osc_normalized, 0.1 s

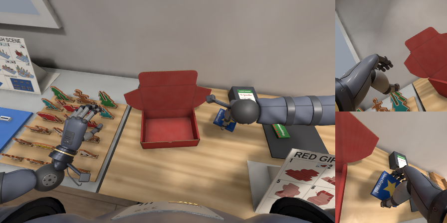R 445 -256 926, 0 0 -100, 86 -51 0, 81, tips 15 -4 125, 21 93 126, 4 91 125, -13 91 122, -26 87 110. L 401 254 999, 82 -28 -50, -48 16 -86, 55, tips 15 -12 124, 21 -82 125, 4 -82 125, -13 -82 122, -28 -84 109. Base. Head 0 55. Camera 122 0 1449, 57 0 -82, 0 -100 0

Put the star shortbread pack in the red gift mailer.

[-0.019, 0.111, 0.001, 0.013, -0.003, 0.090, -0.38, 0.000, 0.000, 0.000, 0.000, 0.000, 0.000, 0.000, 0.000, 0.000, 0.000, 0.000, 0.000, 0.000, 0.000, 0.000, 0.000, 0.000, 0.000, 0.000, 0.000, 0.000, -0.15, 0.000, 0.000, 0.000, 0.000, 0.000, 0.000, 0.000, 0.000, 0.000, 0.000, 0.000, 0.000, 0.000, 0.000, 0.000, 0.000, 0.000, 0.000, 0.000, 0.000]
